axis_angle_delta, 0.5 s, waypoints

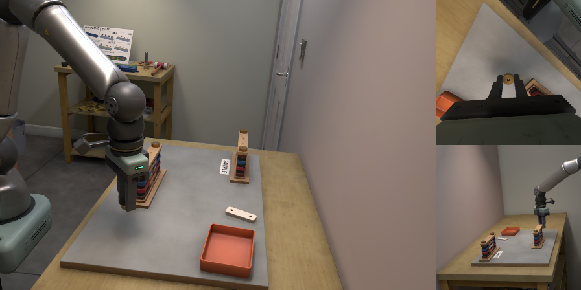R -92 -381 79, 0 0 -100, 75 67 0, 24. Base. Camera -752 -579 501, 93 2 -38, 5 -99 8

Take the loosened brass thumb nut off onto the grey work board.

position: -0.6 -0.1 -4.6; rotation: 0.00 0.00 -1.00 33.7; gripper: 2.1
base: 0.0 0.0 0.0
